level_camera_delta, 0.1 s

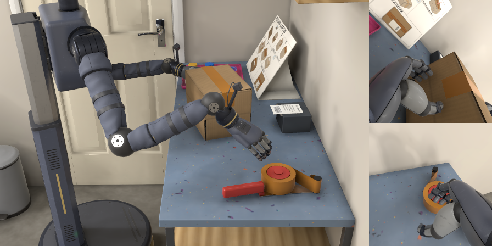R 206 775 1227, 28 87 40, 76 5 -64, 60, tips 15 9 124, 21 84 125, 4 84 125, -12 85 121, -27 87 109. L 54 767 1767, 28 0 -96, -95 -17 -27, 60, tips 15 -9 124, 21 -84 125, 4 -85 125, -13 -85 122, -27 -84 111. Base. Camera 889, -2 49 87, 100 4 0

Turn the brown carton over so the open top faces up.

R499478538514476483500t499500500i500500500m500500500r500499500 L500500500500500500499t500500500i500500500m500500500r500500500l499496498
